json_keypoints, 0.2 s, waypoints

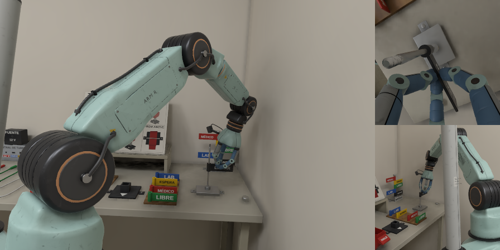R 559 0 114, -10 26 -96, 90 -39 -20, 0, tips 0 -7 145, 9 6 147, -5 2 145. Base. Camera -239 -379 407, 82 55 -16, 56 -83 4
{"arm": {"points": [571.5, -31.2, 229.4, 550.3, 4.3, 116.3, 568.3, -3.5, 112.2], "thumb": [0.0, -6.5, 145.1], "index": [8.6, 5.8, 146.7], "middle": [-5.5, 1.7, 145.1]}, "base": [0.0, 0.0, 0.000]}

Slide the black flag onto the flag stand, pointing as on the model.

{"arm": {"points": [571.1, -31.0, 194.1, 539.4, 9.1, 83.3, 579.2, -8.3, 74.5], "thumb": [0.0, 13.9, 131.3], "index": [-20.3, -11.4, 123.7], "middle": [20.4, -11.4, 122.6]}, "base": [-0.1, 0.1, 0.000]}
